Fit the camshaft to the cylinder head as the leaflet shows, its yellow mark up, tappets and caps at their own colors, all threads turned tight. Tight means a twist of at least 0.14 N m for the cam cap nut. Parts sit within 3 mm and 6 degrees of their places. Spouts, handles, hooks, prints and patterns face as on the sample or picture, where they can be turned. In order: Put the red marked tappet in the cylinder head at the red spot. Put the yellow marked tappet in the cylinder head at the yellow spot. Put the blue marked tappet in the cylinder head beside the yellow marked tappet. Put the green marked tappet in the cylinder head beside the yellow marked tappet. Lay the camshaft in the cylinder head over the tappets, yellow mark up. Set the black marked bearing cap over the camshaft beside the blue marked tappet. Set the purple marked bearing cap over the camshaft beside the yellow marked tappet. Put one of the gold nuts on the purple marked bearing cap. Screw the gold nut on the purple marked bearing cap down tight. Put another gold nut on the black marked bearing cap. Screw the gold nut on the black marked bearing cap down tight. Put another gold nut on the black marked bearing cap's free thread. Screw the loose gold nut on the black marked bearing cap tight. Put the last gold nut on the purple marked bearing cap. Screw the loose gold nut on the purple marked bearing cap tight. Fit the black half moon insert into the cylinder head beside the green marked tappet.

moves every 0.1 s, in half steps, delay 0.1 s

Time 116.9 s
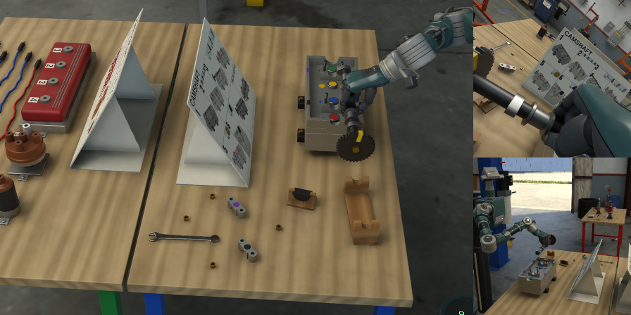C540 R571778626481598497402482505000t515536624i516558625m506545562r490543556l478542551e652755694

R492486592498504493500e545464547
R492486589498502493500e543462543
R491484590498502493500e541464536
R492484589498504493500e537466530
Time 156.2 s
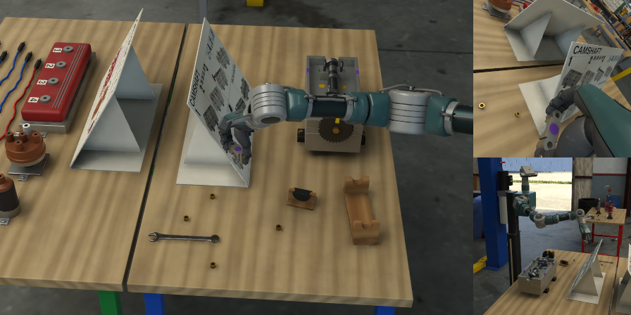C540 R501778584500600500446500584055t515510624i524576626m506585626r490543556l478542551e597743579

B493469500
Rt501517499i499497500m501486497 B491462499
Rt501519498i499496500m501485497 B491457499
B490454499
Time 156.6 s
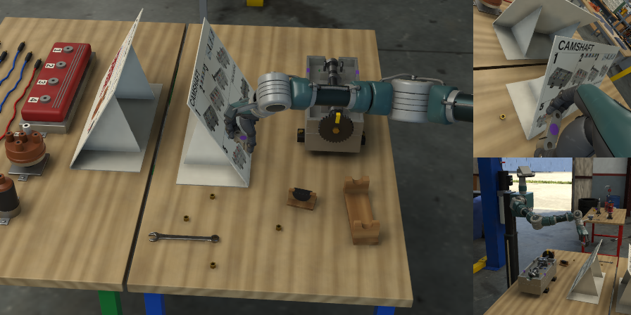C540 R505779599500600500446500584055t515510624i524576625m506585626r490543556l478542551e602743594

B490452500
Rt501518498m501487497 B489450500
B489451500
Rt500517499i498497500m501488498 B489453499
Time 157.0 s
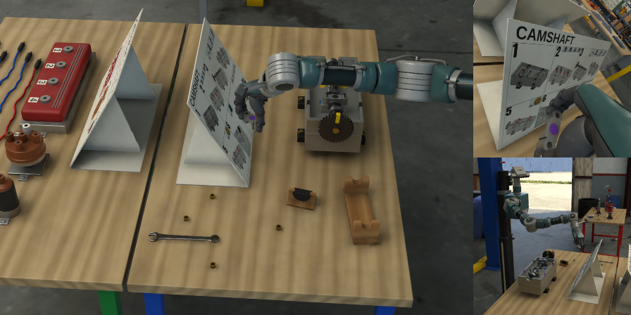C540 R510779619500600500446500584055t515510624i524576625m506585625r490543556l478542551e608743614

Rm501487498 B490456499
B492461500
Rt501516498i499497499 B493467500
Rt501517498m501485497 B494474500
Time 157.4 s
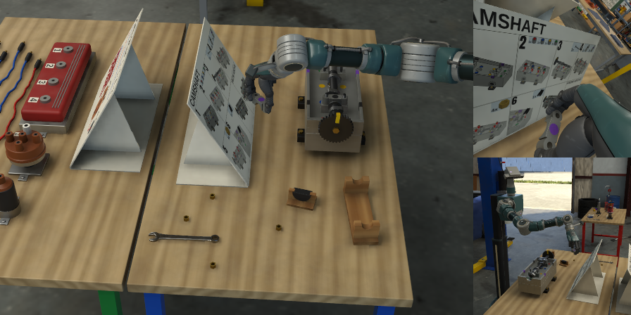C540 R516779637500600500446500584055t515510625i524576626m506585626r490543556l478542551e613743631

B496481500
Rt501518498 B498489500
hold
hold
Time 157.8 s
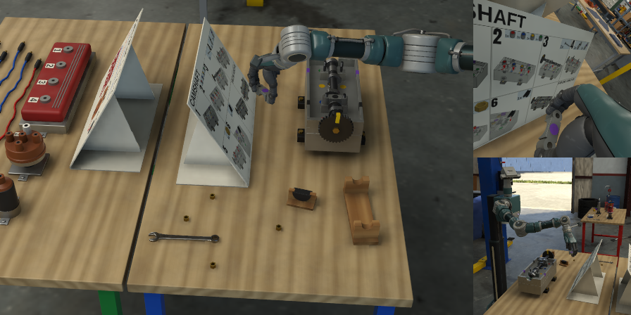C540 R518779644500600500446500584055t515510625i524576625m506585625r490543556l478542551e614743636

hold
hold
hold
hold
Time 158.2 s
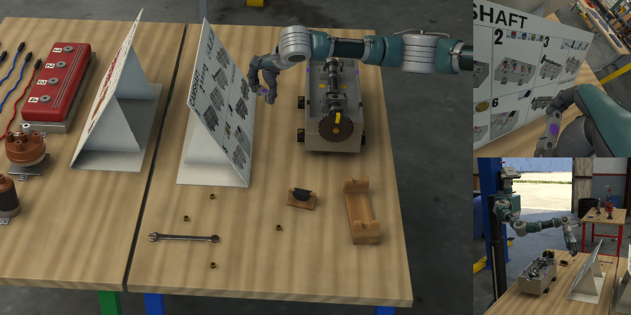C540 R518778643500600500446500584055t515510625i524576625m506585625r490543556l478542551e614743636

hold
hold
R510496503500496500500
R520496514500492500500
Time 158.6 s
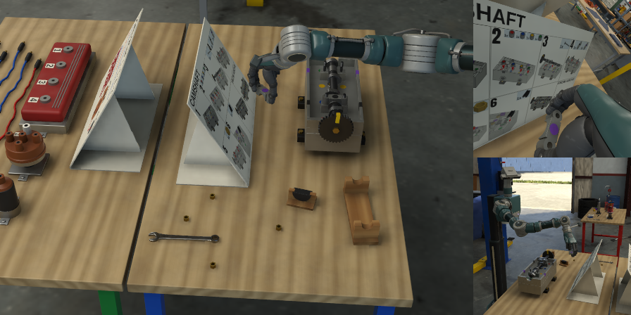C540 R518779644500600500446500584055t515510625i524576625m506585625r490543556l478542551e615743637

R536494529500486500500
R550492540500478500500
R567490554500470500500
R577486563500464500500
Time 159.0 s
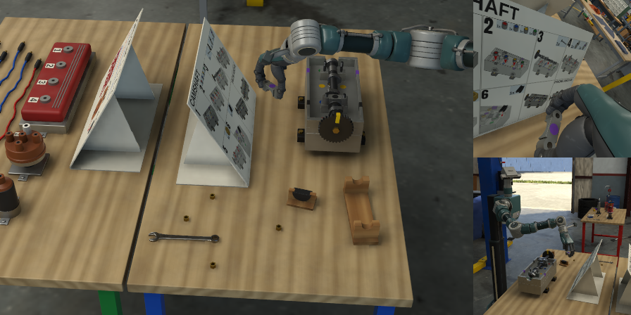C540 R526778651500600500435500576055t515510625i524576625m506585625r490543556l478542551e627744648

R582486570500460500500
R584486571500460500500
R586486572500460500500
R584486571500460500500
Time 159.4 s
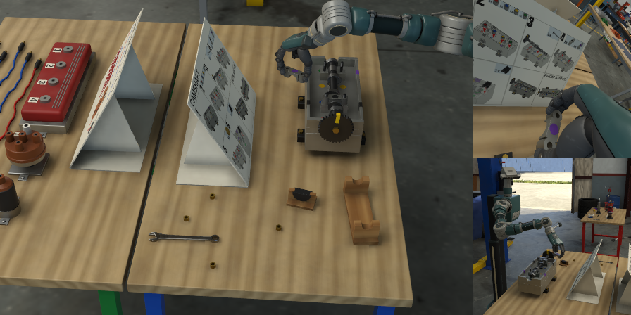C540 R543775667500600500417500555055t515510625i524576625m506585625r490543556l478542551e649740663

R584486571498460499500
R584486571498460499500
R583486573500460500500
R578490569500462500500
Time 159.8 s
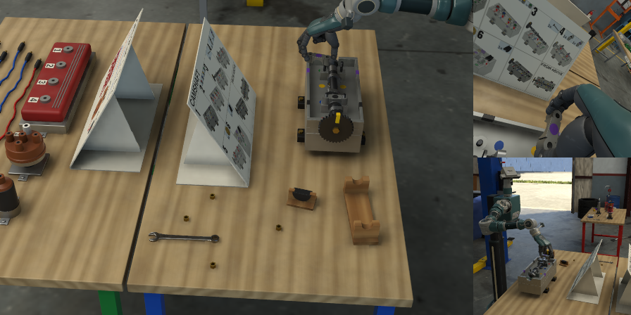C540 R560773682500600500404500528055t515510625i524576625m506585625r490543556l478542551e669729669

R562508553500470500500
R542526534500480500500
R521532515500490500500
R509526502500496500500
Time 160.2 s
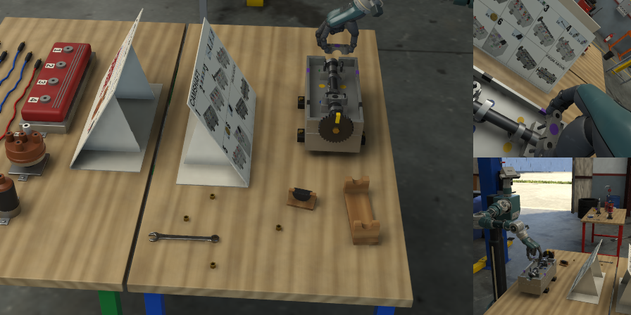C540 R572776693500600500400500510055t515510625i524576625m506585625r490543556l478542551e676723670

hold
R503504497
hold
hold
hold
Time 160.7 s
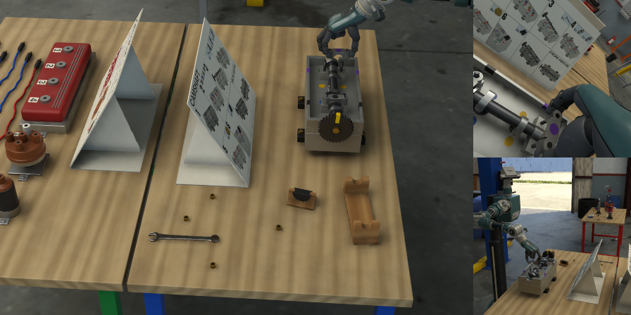C540 R572778693500600500400500509055t515510625i524576625m506585625r490543556l478542551e676724670

hold
R501496496
hold
hold
R501498496
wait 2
R501504498
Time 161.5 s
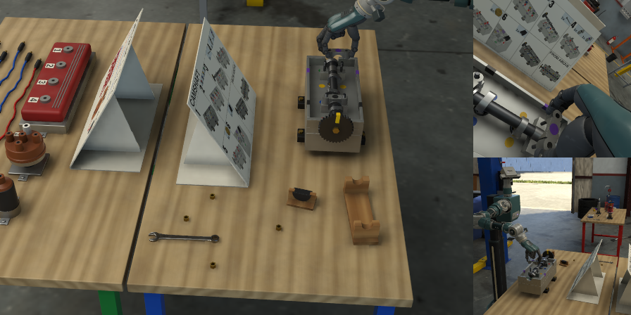C540 R572778693500600500400500509055t515510625i524576625m506585625r490543556l478542551e676724670

R497510500
R495516503500502500500
R495516503
R496514505
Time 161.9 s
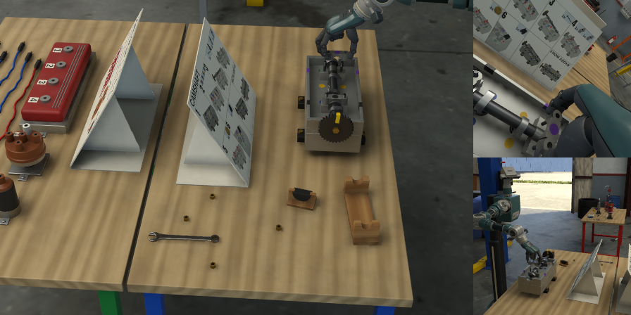C540 R570781694500600500400500510055t515510625i524576625m506585625r490543556l478542551e674726670

R497510503
R497506503
R499504502
hold
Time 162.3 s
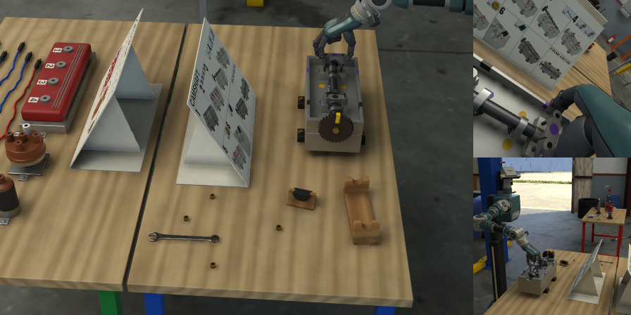C540 R569784695500600500400500510055t515510625i524576625m506585625r490543556l478542551e673728670

hold
R503502497t502518498i498497500
R504506495
R504508495
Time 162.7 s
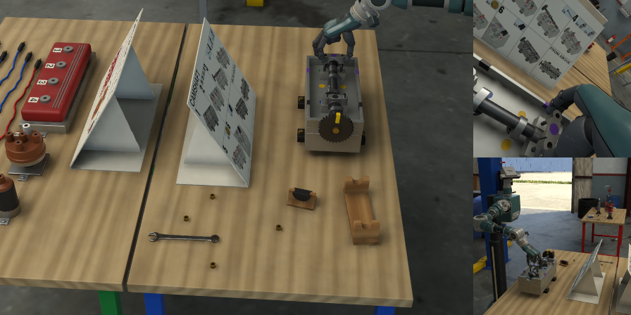C540 R569784695500600500400500510055t516511625i524576625m506585625r490543556l478542551e673728670

R503506497t501517498m501487497
R501504496
R501500496t500515499i498498500m501488498
hold
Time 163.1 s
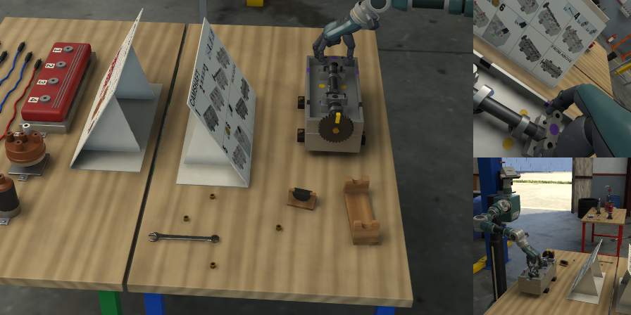C540 R569786695500600500400500510055t516511624i523576625m506585625r490543556l478542551e673728670

hold
R503504497
R503510497
R503518497
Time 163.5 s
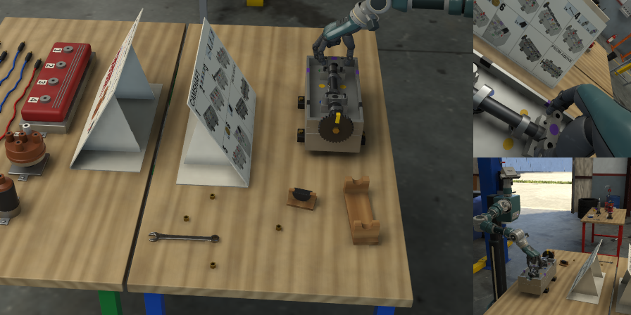C540 R569787695500600500400500510055t516511625i523576626m506585625r490543556l478542551e672729670

R503522497
R503520497
R503514497
R503506497t500515498m501487497
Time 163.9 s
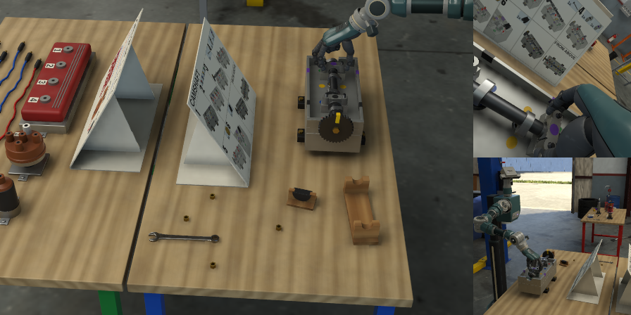C540 R570792695500600500400500510055t516511625i523576626m506585625r490543556l478542551e672730670

hold
hold
R503500497t500508500i500499500m501493500
Rt500500501i500500501m500500501
Rt500499500i500501500m500501500
